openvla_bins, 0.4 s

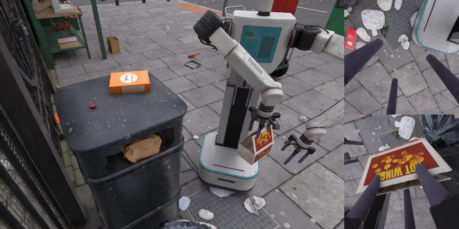R 435 98 1058, 0 80 60, -43 54 -72, 74. L 702 260 1245, -21 75 63, -24 -67 70, 112. Camera 1623, 0 -80 -60

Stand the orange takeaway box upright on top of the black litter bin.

111 78 82 128 145 142 157 130 91 68 134 115 144 246
